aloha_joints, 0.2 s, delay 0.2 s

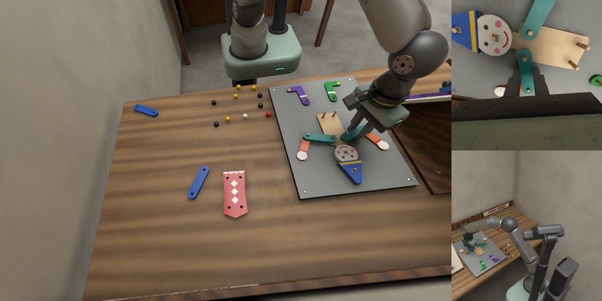R joints -13 34 13 90 -9 57 -78, 560 210 38, 0 -1 -100, -96 -28 0, 21. Torso joints 382. Camera 853 -127 517, -51 -3 -86, 10 99 -9
[-0.228, 0.593, 0.224, 1.572, -0.155, 0.997, -1.357, 0.19, 0.382]

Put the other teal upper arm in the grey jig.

[-0.228, 0.595, 0.224, 1.575, -0.155, 0.991, -1.358, 0.37, 0.382]
